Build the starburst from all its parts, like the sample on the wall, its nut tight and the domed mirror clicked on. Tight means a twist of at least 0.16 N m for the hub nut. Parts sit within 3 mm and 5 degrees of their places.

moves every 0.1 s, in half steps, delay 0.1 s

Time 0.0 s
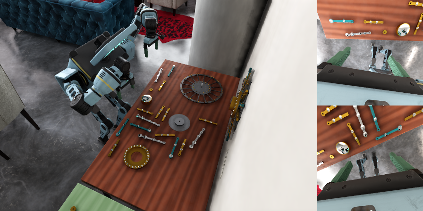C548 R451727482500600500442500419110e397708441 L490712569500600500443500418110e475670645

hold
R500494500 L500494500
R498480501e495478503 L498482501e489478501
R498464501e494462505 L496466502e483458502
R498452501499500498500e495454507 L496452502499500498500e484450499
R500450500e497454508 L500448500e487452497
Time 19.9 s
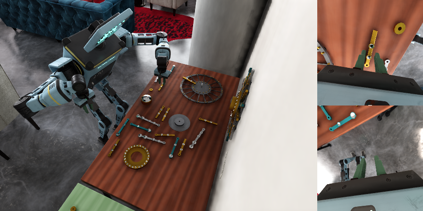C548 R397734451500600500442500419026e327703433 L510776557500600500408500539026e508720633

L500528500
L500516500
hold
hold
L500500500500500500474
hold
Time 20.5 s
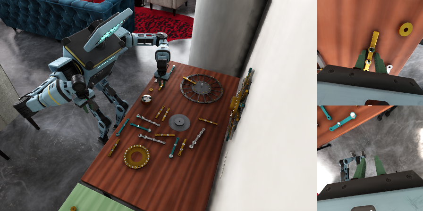C548 R397734452500600500442500419026e327703433 L509782557500600500408500539026e507722633

hold
hold
hold
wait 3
L500486500
L502470499
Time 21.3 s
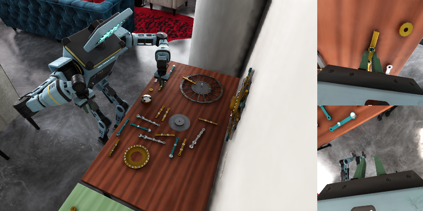C548 R397734451500600500442500419026e327703433 L509782557500600500408500539011e507722633

L504444500500502500500
L512426501502508499500
L529436496502520499500
L546460492501530502500
L556482491501536502500
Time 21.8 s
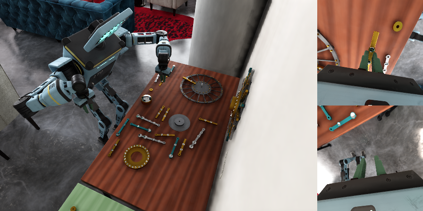C548 R397734452500600500442500419026e327703433 L513767557500600500411500546011e508717633

L558496490502536499500
L556500491499536498500e503492485
L556500491499536498500
L556498491500538500500
L556500491502538499500
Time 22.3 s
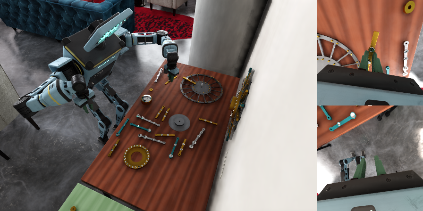C548 R397734452500600500442500419026e327703433 L528765555499600500431499573011e509715628

L558500490501536497500
L558500490500536500500
L556498491500536500500
L556498491500536500500
L555500490499538498500
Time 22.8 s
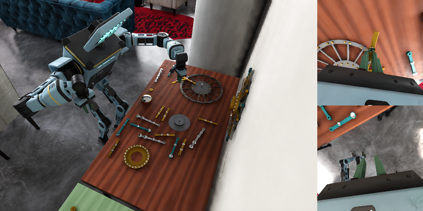C548 R397734452500600500442500419026e327703433 L544765553499600501461499592011e510715620

L555506490499536498500
L547526491500530500500
L536548495500524500500
L519548497
L506534499499504498500e499508498
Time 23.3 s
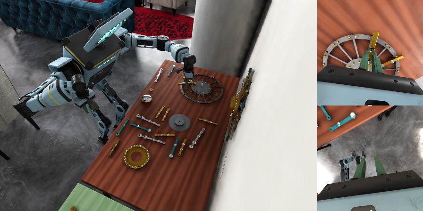C548 R397734451500600500442500419026e327703433 L557771551498600501490499599011e510717609

L500518500
hold
hold
hold
hold
L499506498
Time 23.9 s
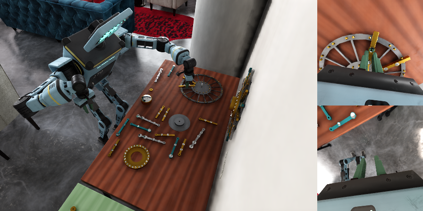C548 R397734451500600500442500419026e327703433 L558776551499600500492500600011e510718609

L498512496
L496514497
L499512498
L500510500
L500510500
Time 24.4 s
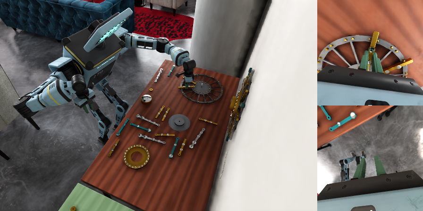C548 R397734452500600500442500419026e327703433 L558779550499600500492500600011e510719609

L500508500
L500504500500500500515
hold
hold
hold
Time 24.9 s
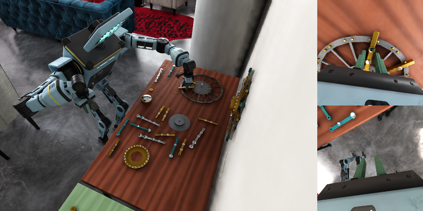C548 R397734451500600500442500419026e327703433 L558780550499600500492500600026e510720609

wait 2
L500488500
L500472500
L498448505500496500500
L492432515500492500500
L483444536500480500500
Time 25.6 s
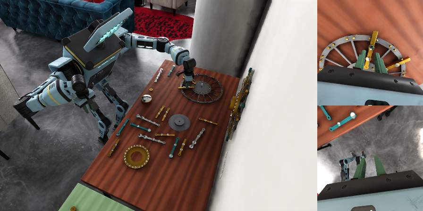C548 R397734451500600500442500419026e327703433 L558774550499600500491500600026e510717610

L475466556500470500500
L473486566500466500500e496490579
L470498565500466500500
L470502565501464502500
L470502565501464502500
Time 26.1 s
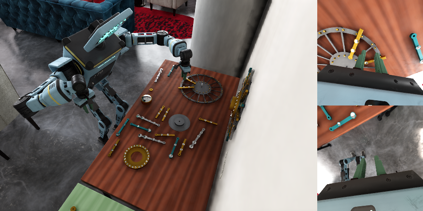C548 R397734452500600500442500419026e327703433 L551765564500600500465500594026e509714628

L470500565500466500500
L470500565500466500500
L470500565498466501500
L470502565499464503500
L469502563501464502500
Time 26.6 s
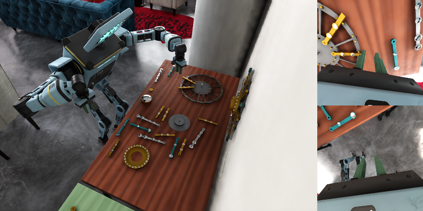C548 R397734451500600500442500419026e327703433 L543765582500600500436500577026e503715647

L469502563500466500500
L470500565500466500500
L472502564500466500500
L474510558501468502500
L476518550501472502500
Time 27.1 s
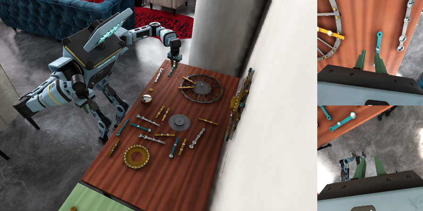C548 R397734452500600500442500419026e327703433 L534765600501600500414500551026e494714664

L486524530500484500500
L495526512
L499516503
L500506500
hold
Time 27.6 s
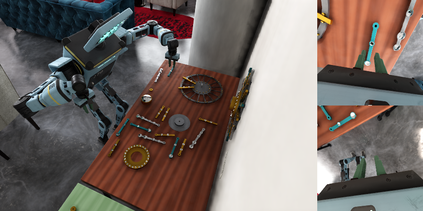C548 R397734451500600500442500419026e327703433 L531771607500600500408500540026e489714670

hold
hold
L499510498500498500500
L499522498498496501500
L497534499498496501500
L497540499500496500500
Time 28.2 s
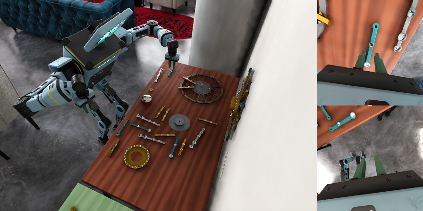C548 R397734451500600500442500419026e327703433 L531773607500600500408500539026e489714670

L499536498
L500526500
L500516500
hold
hold
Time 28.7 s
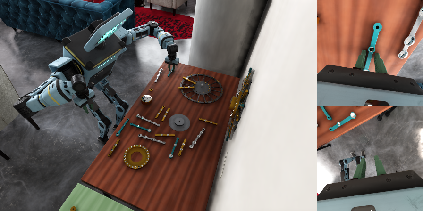C548 R397734452500600500442500419026e327703433 L530781607500600500407500537026e489716670

L500500500500500500474
hold
hold
hold
hold
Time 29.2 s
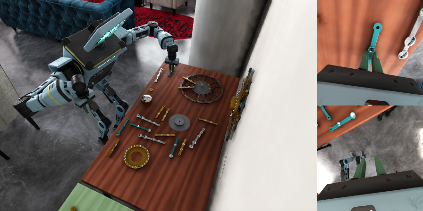C548 R397734452500600500442500419026e327703433 L530781607500600500407500537011e489716670

hold
L500486500
L502466499
L505438497500496500500
L516422492500490500500e511484490
L535438480500478500500e526486471
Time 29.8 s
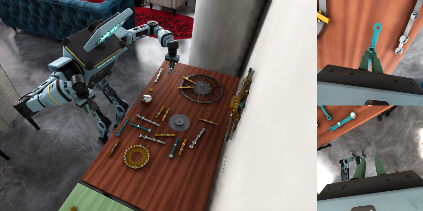C548 R397734452500600500442500419026e327703433 L531772606500600500406500535011e489715670

L556466469501468502500
L564488463501464502500
L566498462500462500500
L564500463499462498500
L562500464499462498500
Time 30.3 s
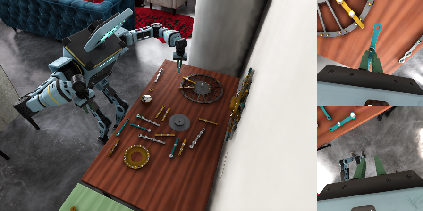C548 R397734451500600500442500419026e327703433 L547765597499600500400499504011e498714658

L564500463502462499500
L566500462502462499500
L564500463500462500500e524496429
L562504464499462498500e524492425
L555524467501468497500
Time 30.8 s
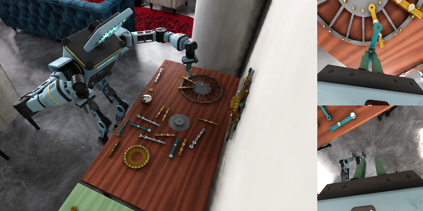C548 R397734451500600500442500419026e327703433 L564765587498600500405498468011e507714639

L543548474502476499500
L524550485500486500500
L507538496
L501520502499500498500
hold
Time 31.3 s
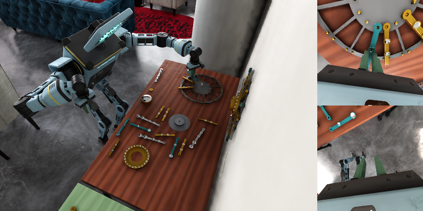C548 R397734452500600500442500419026e327703433 L572775583499600501411499454011e509717625

hold
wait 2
L502506499
L504510500
L502512499502500499500
L500512500
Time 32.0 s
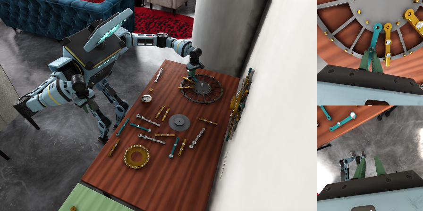C548 R397734452500600500442500419026e327703433 L572777583499600500411499454011e509718625

L500512500
L500510500
L500506500
L500504500499500498515
hold
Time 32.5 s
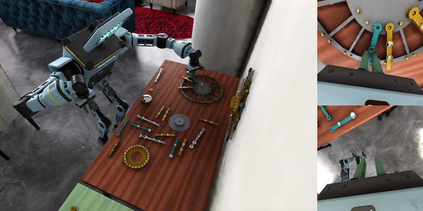C548 R397734452500600500442500419026e327703433 L572780583499600501411500454011e509720625

hold
hold
hold
hold
L500486500
L498468501
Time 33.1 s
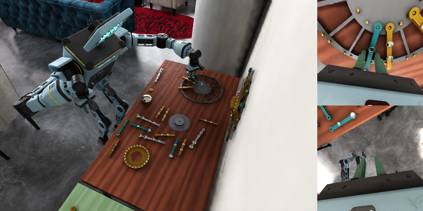C548 R397734451500600500442500419026e327703433 L572780583500600501411500454026e509720625

L489444501500504500500
L471432501500510500500
L442446501500518500500e490478555
L413472502501526502500e484486569
L397490501501532502500
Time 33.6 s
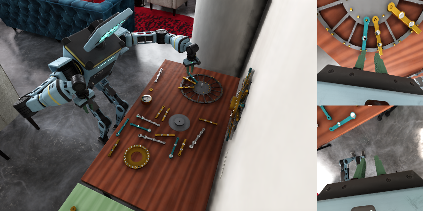C548 R397734451500600500442500419026e327703433 L563766583500600501407501463026e508715633

L393500501500534500500
L393502501498534501500
L391502502499534503500
L390504500501534502500
L390504500501534502500
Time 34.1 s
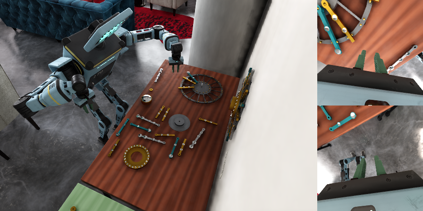C548 R397734452500600500442500419026e327703433 L534765583501600500400501494026e502715650

L393502501499534503500e483496529
L393502501499534503500e485492528
L399510500501532502500
L411518501501528502500
L442524501499518503500
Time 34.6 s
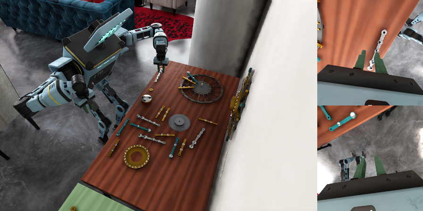C548 R397734452500600500442500419026e327703433 L506766583501600500403501525026e498714658

L475528499499508503500
L495520498
hold
hold
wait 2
L501510497
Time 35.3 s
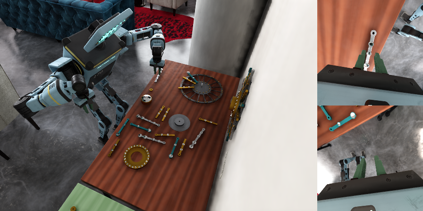C548 R397734452500600500442500419026e327703433 L500771583500600500405500530026e497716659

L501522497500498500500
L500536496500496500500
L500544496
L499538498
L500528500
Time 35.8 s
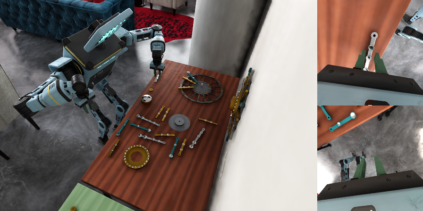C548 R397734452500600500442500419026e327703433 L500778582500600500404500529026e498718658

L500514500
L500504500
L500502500500500500474
hold
hold
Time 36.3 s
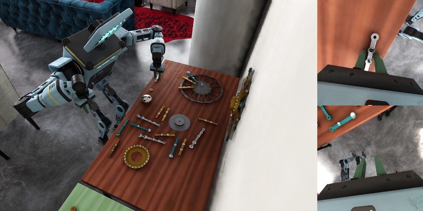C548 R397734452500600500442500419026e327703433 L500781582500600500404499529021e498719658

hold
hold
hold
L502488499
L502470499
L504440500500496500500
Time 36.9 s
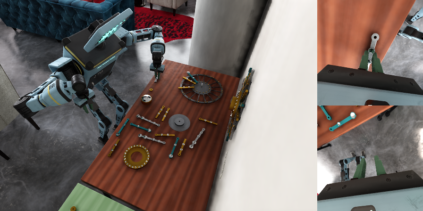C548 R397734452500600500442500419026e327703433 L500781582500600500404500529011e498719658

L511422499500490500500e503474496
L527436491500480500500e508476489
L542464485500470500500
L550486483500464500500
L552496482500462500500
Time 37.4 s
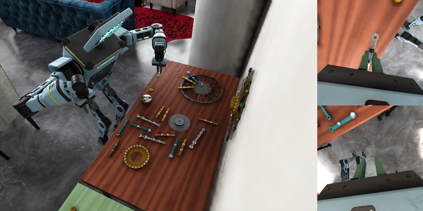C548 R397734452500600500442500419026e327703433 L506766580500600500401500514011e499714656

L549500482500462500500
L549500482500464500500
L550498483500464500500
L550498483500462500500
L549500482502462499500
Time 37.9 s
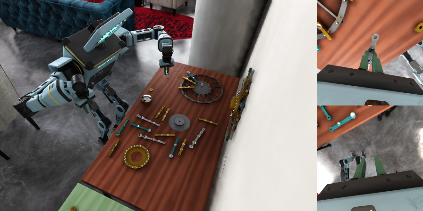C548 R397734451500600500442500419026e327703433 L520765575499600500402499479011e503715649

L551500481502464499500e512494471
L551498481499464498500
L550498483499462498500
L550500483500462500500
L551498481500464500500
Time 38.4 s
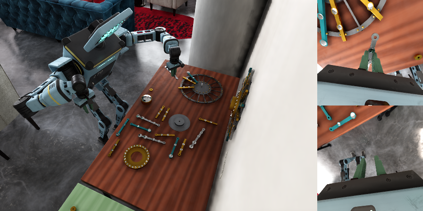C548 R397734452500600500442500419026e327703433 L534765571500600501416500445011e506715641

L549498482500464500500
L550498483499462498500
L550500483499462498500
L549500482500464500500
L549500482500464500500
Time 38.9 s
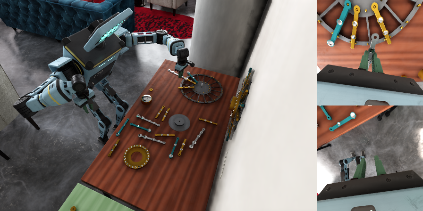C548 R397734452500600500442500419026e327703433 L548765566499600500441500419011e509715631

L549504482501464497500
L542524485501470497500e506502459
L532546488500476500500e501510468
L519548493500486500500
L505536497
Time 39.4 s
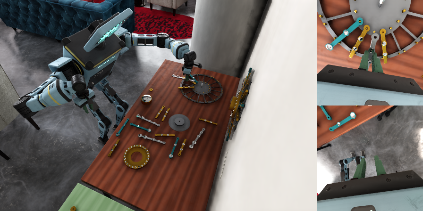C548 R397734451500600500442500419026e327703433 L560771562499600501468501405011e510716619

L500518500
L498506501
hold
L500500500
hold
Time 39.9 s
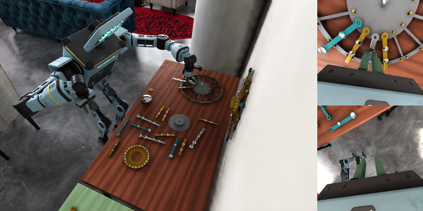C548 R397734452500600500442500419026e327703433 L560776562500600501469501405011e510718618

hold
L500504500497500499500
L501510497497498499500
L502514499498498501500
L500512500
L500512500
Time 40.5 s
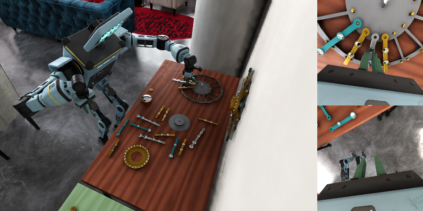C548 R397734451500600500442500419026e327703433 L561778562500600500470500404011e510719618

L500512500
hold
L500502500500500500515
hold
hold
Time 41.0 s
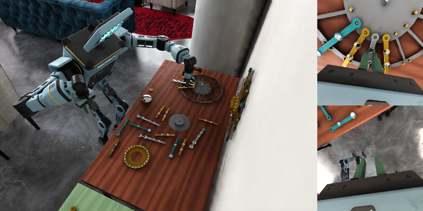C548 R397734451500600500442500419026e327703433 L561780561500600500470500405019e510720618

hold
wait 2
L500488500
L497472499
L491446496499504498500
L480432488500508500500
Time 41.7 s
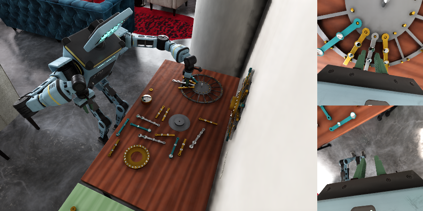C548 R397734451500600500442500419026e327703433 L560777561500600500470500405026e510719619

L456444471500516500500
L431468452502526499500e501484497
L419486443502532499500e502488490
L415496440500534500500
L415500440501534502500
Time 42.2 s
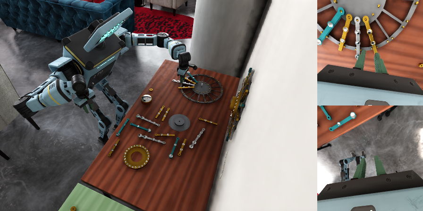C548 R397734451500600500442500419026e327703433 L547765552501600500453500412026e510714619

L415500440501532502500
L415502440500532500500
L416500442500532500500
L415500440500534500500e497496454
L415502440500534500500
